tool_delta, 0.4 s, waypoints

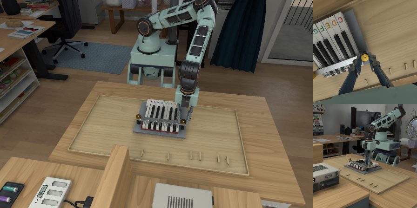R 134 695 647, 1 100 1, 97 -1 -25, 25. Base. Camera 779, 0 68 74, 100 0 0

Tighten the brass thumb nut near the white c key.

R501501499501501405515 B500500500
